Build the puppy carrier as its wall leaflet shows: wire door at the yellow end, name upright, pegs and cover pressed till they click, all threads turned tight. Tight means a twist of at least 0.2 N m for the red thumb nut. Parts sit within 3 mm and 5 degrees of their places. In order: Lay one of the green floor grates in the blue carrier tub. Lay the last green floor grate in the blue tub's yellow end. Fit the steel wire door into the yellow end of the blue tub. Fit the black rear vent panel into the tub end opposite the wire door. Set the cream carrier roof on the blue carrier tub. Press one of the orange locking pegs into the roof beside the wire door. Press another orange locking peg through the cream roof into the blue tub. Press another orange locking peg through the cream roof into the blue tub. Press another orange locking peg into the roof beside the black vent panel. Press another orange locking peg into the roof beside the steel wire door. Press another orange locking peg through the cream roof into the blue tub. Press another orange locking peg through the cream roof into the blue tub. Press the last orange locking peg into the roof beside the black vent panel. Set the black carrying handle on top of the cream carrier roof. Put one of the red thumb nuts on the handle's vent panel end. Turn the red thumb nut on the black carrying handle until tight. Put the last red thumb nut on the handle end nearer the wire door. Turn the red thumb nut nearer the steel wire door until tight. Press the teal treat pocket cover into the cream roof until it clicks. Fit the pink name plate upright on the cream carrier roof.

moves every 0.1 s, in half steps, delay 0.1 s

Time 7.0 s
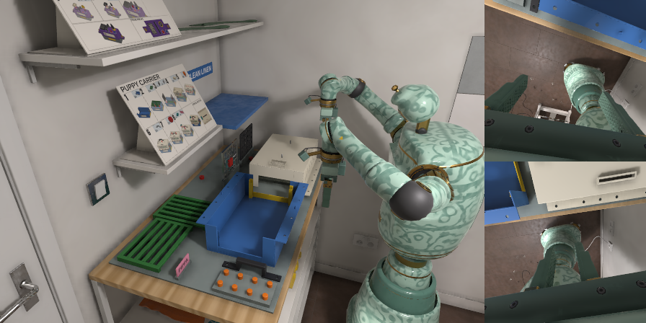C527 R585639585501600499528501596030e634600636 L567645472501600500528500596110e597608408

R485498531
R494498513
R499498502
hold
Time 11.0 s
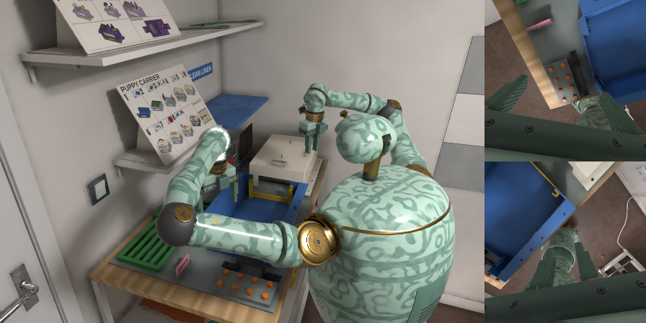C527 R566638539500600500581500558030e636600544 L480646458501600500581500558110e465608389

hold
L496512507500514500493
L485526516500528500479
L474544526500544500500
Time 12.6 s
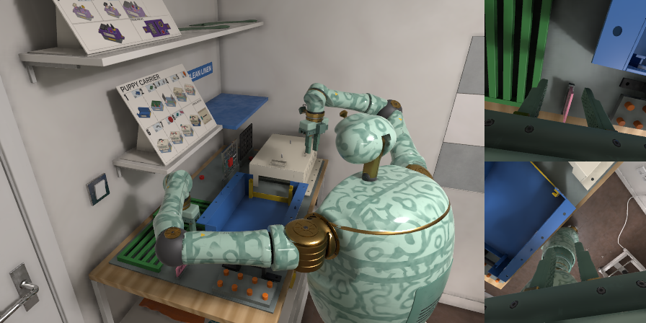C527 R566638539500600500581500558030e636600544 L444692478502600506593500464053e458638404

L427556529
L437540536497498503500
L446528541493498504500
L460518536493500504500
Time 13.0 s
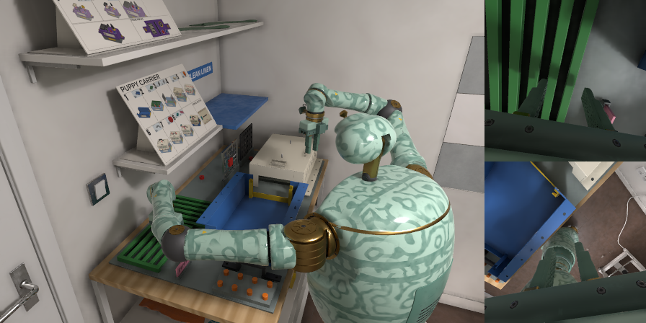C527 R566638539500600500581500558030e636600544 L430702486502600503593500464053e459643418

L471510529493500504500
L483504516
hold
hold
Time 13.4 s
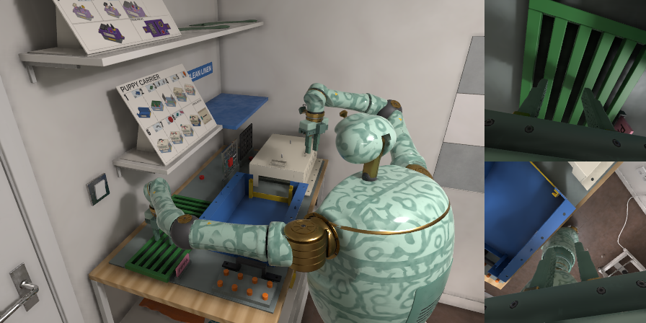C527 R566638539500600500581500558030e636600544 L426704490500600500593500464053e462644426

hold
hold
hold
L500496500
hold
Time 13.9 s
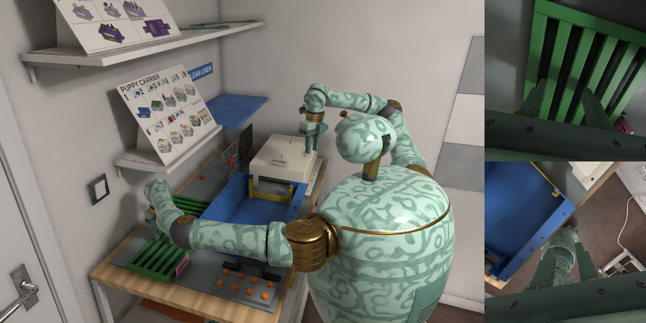C527 R566638539500600500581500558030e636600544 L426704490500600500593500464053e461644426

hold
hold
L518498501500502500500
L533500501500506500500
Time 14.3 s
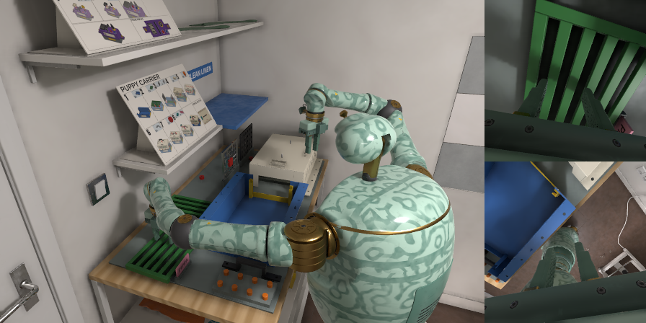C527 R566638539500600500581500558030e636600544 L428703490500600500593500463053e461644426

L534510499500506500500
L527522500500504500500
L515526500
L504524499
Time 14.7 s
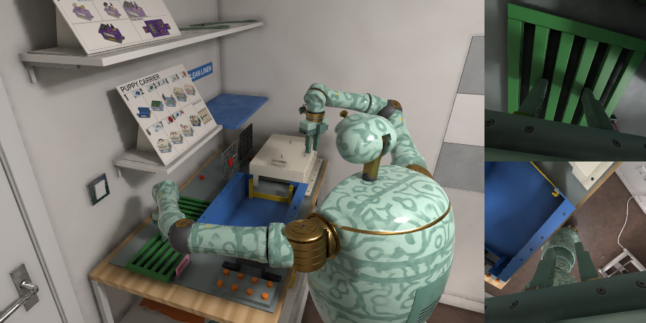C527 R566638539500600500581500558030e636600544 L433707490500600500592500460053e461645423

L502516499
hold
L500502500
L500500500500500500460
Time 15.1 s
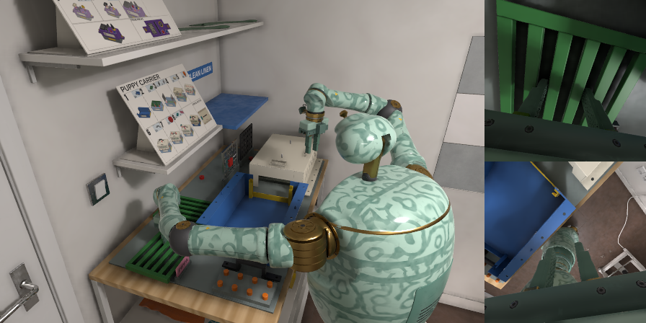C527 R566638539500600500581500558030e636600544 L433710490500600500592500460053e461647423

L500500500500500500460
L501498498500500500460
L501498498500500500490
L501498498500500500490
L500498500500500500490
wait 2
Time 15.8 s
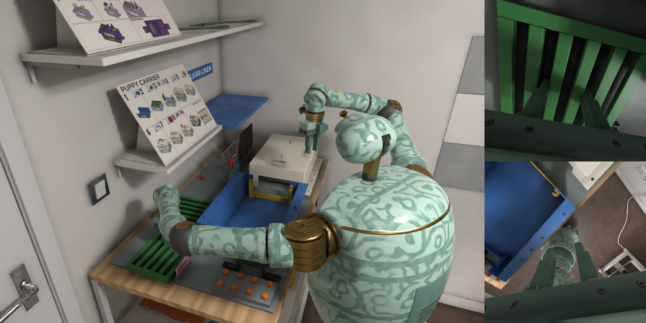C527 R566638539500600500581500558030e636600544 L433710490500600500592500460047e461647423

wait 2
L501480498
L501460496501500498500e496474493
L503448484510500495500
L503444474519496491500
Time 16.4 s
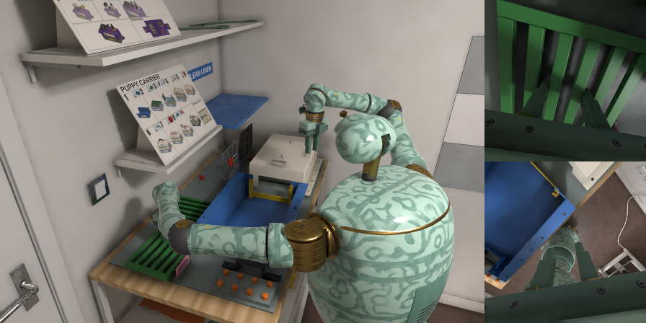C527 R566638539500600500581500558030e636600544 L433705490501600501592500460047e460643420

L508436471520494489500
L516426482517494490500
L527420493512494493500
L535424500506500495500
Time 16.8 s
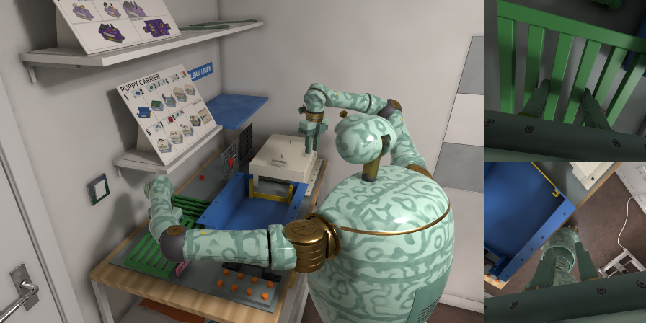C527 R566638539500600500581500558030e636600544 L436690485507599516593499464047e458638408

L547432503504518499500
L557444504503536503500
L567456505500550506500
L576468505498558508500
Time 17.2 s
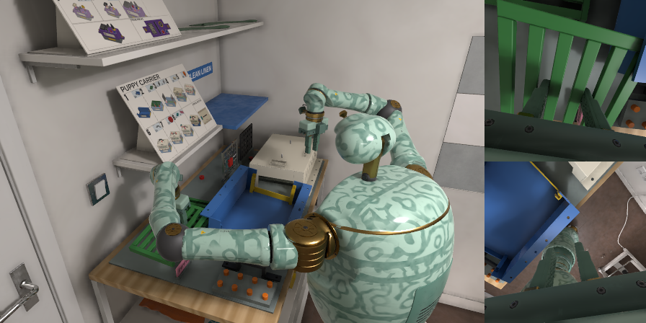C527 R566638539500600500581500558030e636600544 L446678485507598516586503448047e458634406

L581480507497560510500
L585486508496558507500
L589490509494558507500
L601494511493562504500
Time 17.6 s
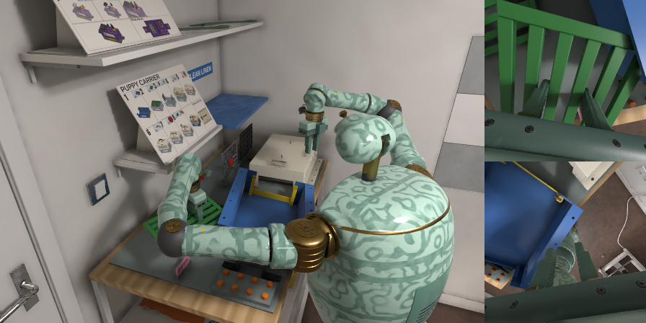C527 R566638539500600500581500558030e636600544 L460674487501599512557509418047e458633409

L499496496500498500500
L499494498500500500500
hold
hold
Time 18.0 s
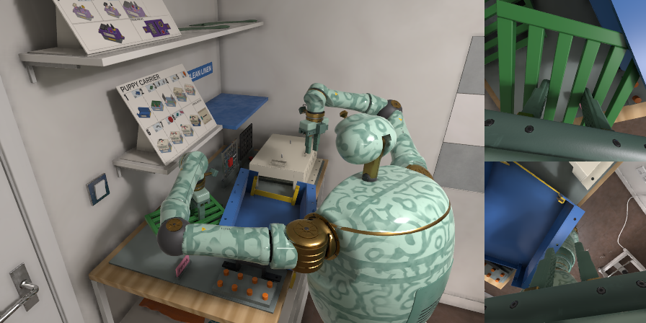C527 R566638539500600500581500558030e636600544 L460673486498599512556511418047e458633409

hold
hold
L502498501
hold
L499500502
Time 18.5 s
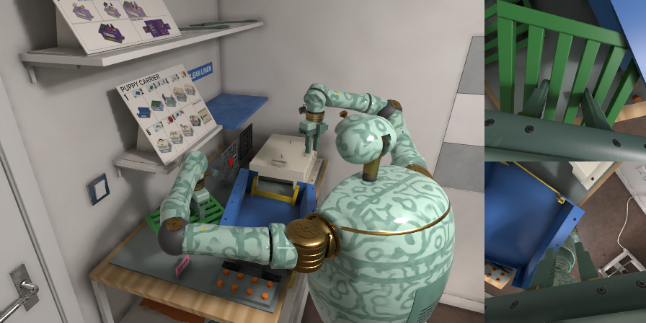C527 R566638539500600500581500558030e636600544 L460674486499599512555511417047e458633409

L495506503
L493512502
L491516502
L489518501
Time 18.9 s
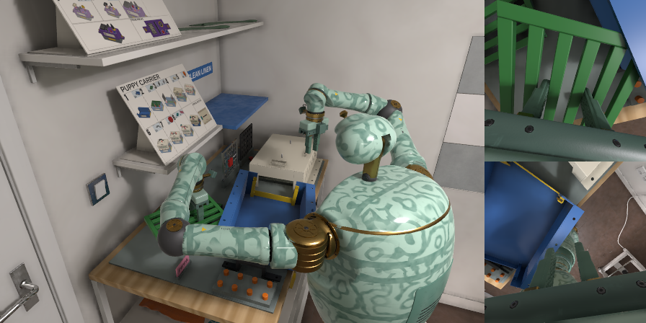C527 R566638539500600500581500558030e636600544 L458676487500599512555510417047e458634409

L489516501
L489516501
L491514502
L492514500
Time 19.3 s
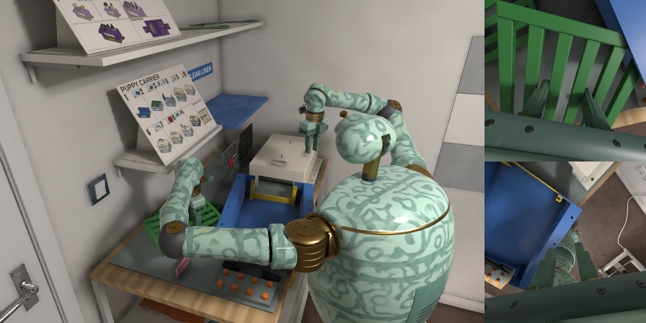C527 R566638539500600500581500558030e636600544 L456681488500599512555510417047e458637409

L494512500
L494512500
L494512500
L490512499
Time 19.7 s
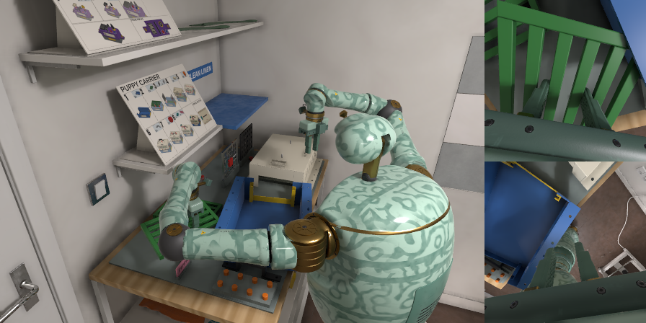C527 R566638539500600500581500558030e636600544 L454684488500599512555510417047e458639409

L489510501
L489508501500500500500
L494508500
hold
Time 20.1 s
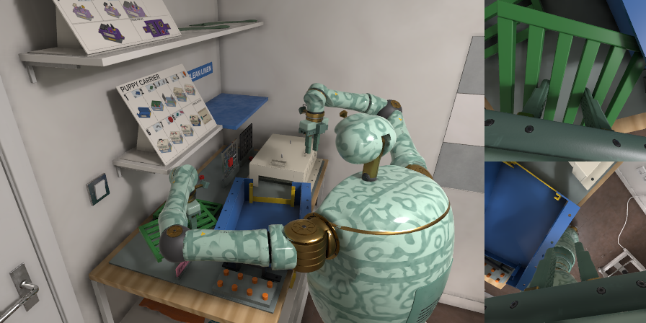C527 R566638539500600500581500558030e636600544 L451687488501599512556510417047e458640410

L502498499499500502500
hold
hold
hold
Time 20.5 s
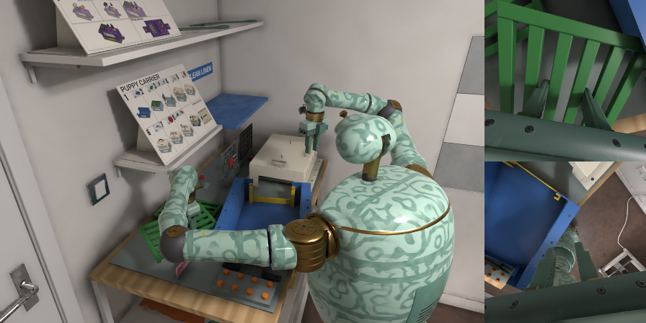C527 R566638539500600500581500558030e636600544 L452687488500599512555510417047e458640410

R501502496500502500503 L499498498500502500500
R497512480500510500500 L495498488498512501500
R494526463500518500511 L490500476495524503500
R489546438500530500500 L488500469493532502500
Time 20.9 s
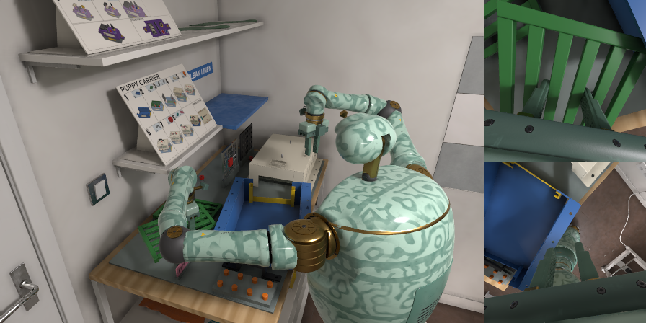C527 R565641535500600500585500552030e635602545 L450687486501599510547509412047e458640408

R484562418500540500519 L487502465491536502500
R484566412500546500500 L483502464491538502500
R483568408500548500507 L483500464491538502500
R483568408499546502500 L485500464491538502500
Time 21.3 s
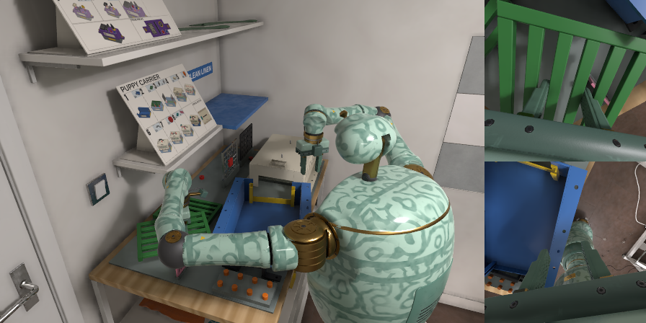C527 R561656517501600501598499522056e626609548 L447688479502600504520504402047e458641405

R485568410499546502506 L487498467493538502500
R485562416498542501500 L491484472495532503500
R486554425498536501503 L497466480496526501500
R491540445500528500500 L503448488498520501500
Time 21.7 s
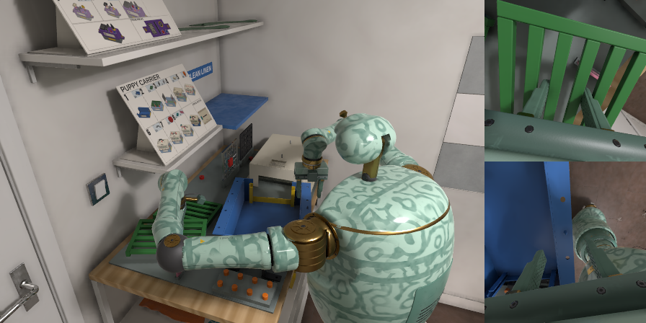C527 R558669498500600500600500491065e611618548 L445685473501600500495500400047e458640402

R496528465500518500500 L510436493500516500500
R497514482498508501500 L523440498500514500500
L536450504500514500500
R502498499500500500500 L554470509498514499500
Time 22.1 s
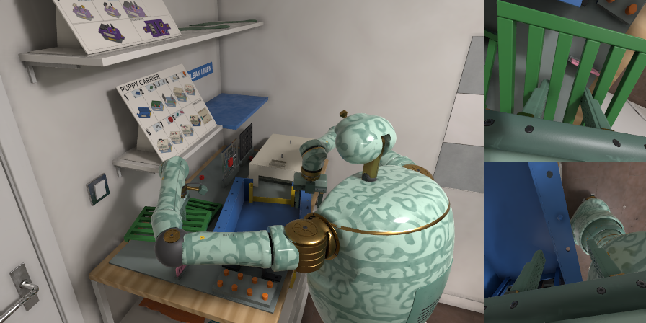C527 R557673494500600500598500482065e606621547 L449673472501600499483500401047e458634402

L568484511498512499500
L560490509500508500500
L546494507500506500500
R500500500 L524496505
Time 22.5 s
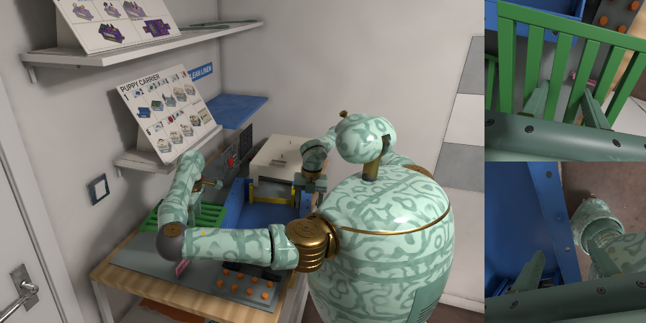C527 R557673494500600500598500482065e606621547 L461671474500600498476499403047e458632404

hold
hold
L501498498502500501500
hold
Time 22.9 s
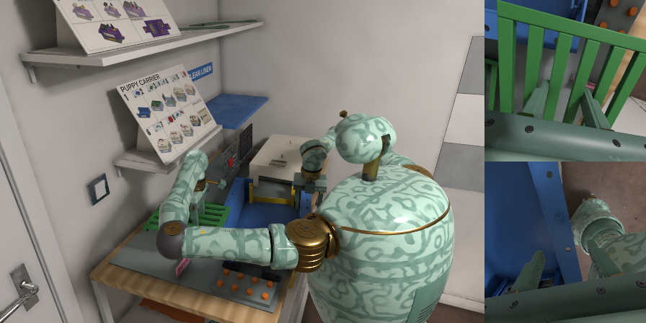C527 R557673494500600500598500482065e606621547 L462670474501600499476499403047e458632404

hold
hold
hold
R500514500
R498530501
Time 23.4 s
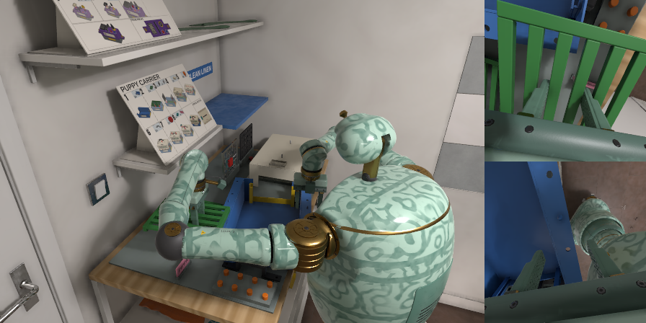C527 R557674494500600500598500482065e606622547 L462670474501600499476499403047e458632404

R497542503
R497544503e498534506
R498536501
R500526500499502502500
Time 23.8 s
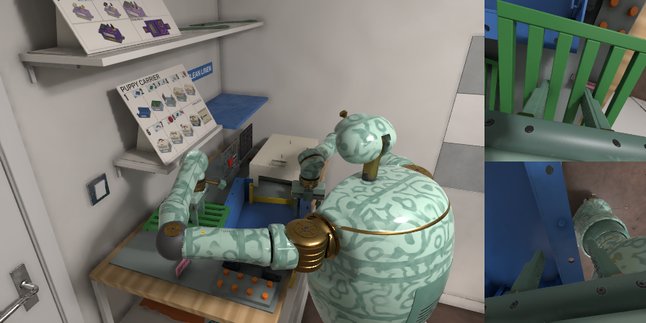C527 R556683494500600500598499482065e605628548 L462671474501600499476499403047e458632404

R500514500
R500506500
R500502500
hold
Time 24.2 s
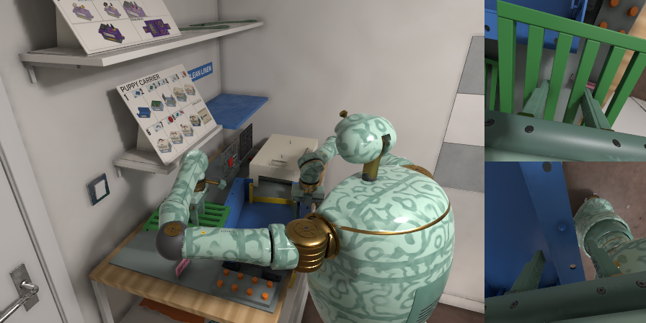C527 R556685494500600499598500481065e606630548 L462670474501600499476499403047e458632404

hold
R502498501502500501460
R502498501502500501460
R501500498500500500460
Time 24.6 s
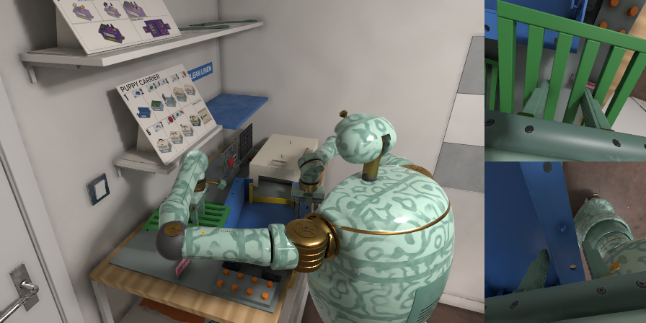C527 R556685495500600500598500481038e606629548 L462670474501600499476499403047e458632404

R498500499500500500490
R500500500500500500490
R500500500500500500490
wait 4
R491500502500504500500
R482500503500508500500
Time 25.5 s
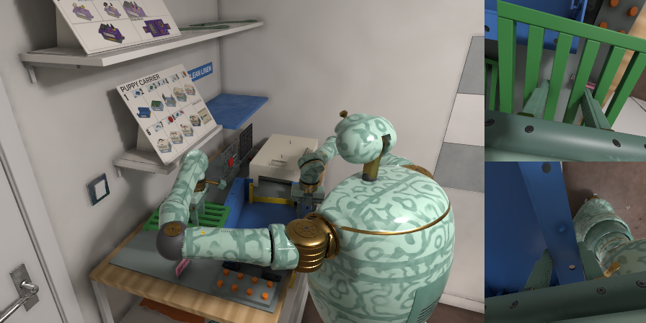C527 R556685495500600500598500481039e605629548 L462670474501600499476499403047e458632404

R477500506500510500500
R475498507500512500500
R477496508499514502500
R477496508499516502500
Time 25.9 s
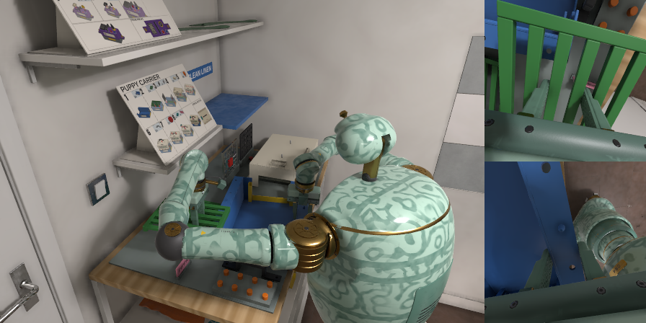C527 R551686496501600500597500476039e602629546 L462671474501600499476499403047e458632404

R477496508499516502500
R477496508499516502500
R479496506499516502500
R481496507499516502500
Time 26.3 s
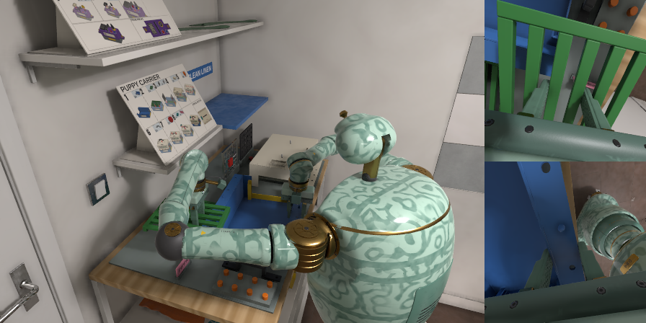C527 R546686497500600500595500470039e600629545 L462670474501600499476499403047e458632404

hold
hold
hold
R499498502500510500500
R499498502500512500500
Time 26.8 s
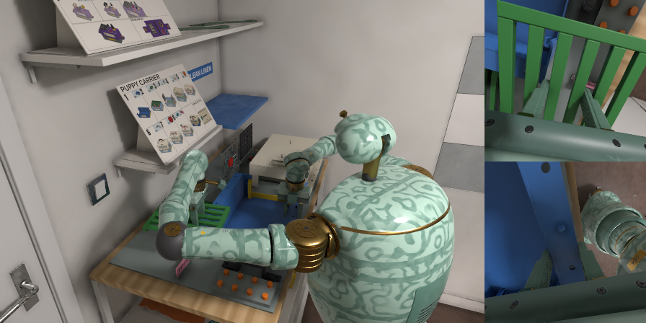C527 R545686497500600500594500467039e599630545 L462670474501600499476499403047e458632404

R501500502500512500500
R503500503500514500521
R504498501
hold
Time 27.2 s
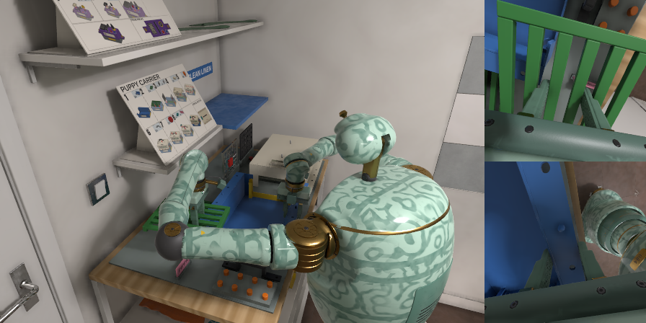C527 R544686498499600501593501463058e599630545 L462671474501600499476499403047e458632404

hold
R501496498
R501474498
R502450501
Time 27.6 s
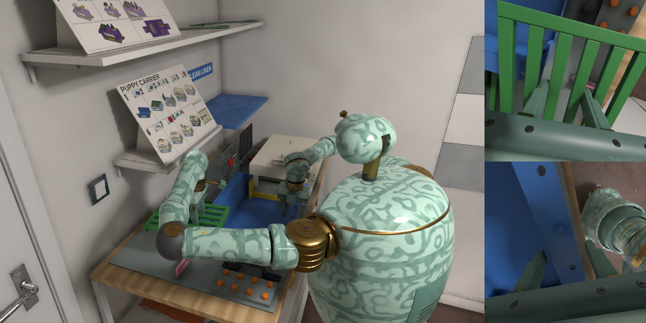C527 R544685498500600500592500460060e599629545 L462671474501600499476499403047e458632404

R505430506500496500500
R510420515500488500492 L506498502500502500500
R525422543500470500500e547450510 L526500510
R538426569500452500487e572454517 L551502519500504500500
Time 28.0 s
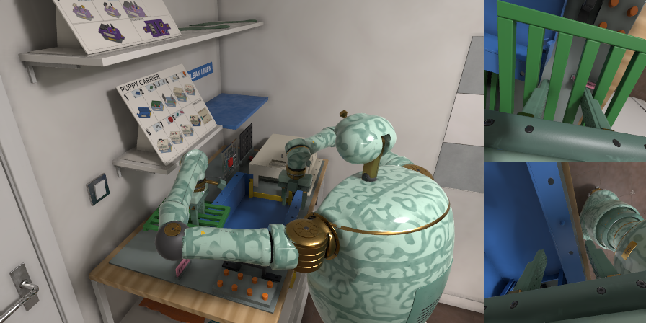C527 R546670500500600500594500467051e605618546 L463671475501600499475499403047e458632405

R546426586500442500500 L582502534500506500500
R547428589500438500493 L606504543500508500500
R547428589500436500500 L614506544502508501500
R548430587501438498494 L610506543502506501500
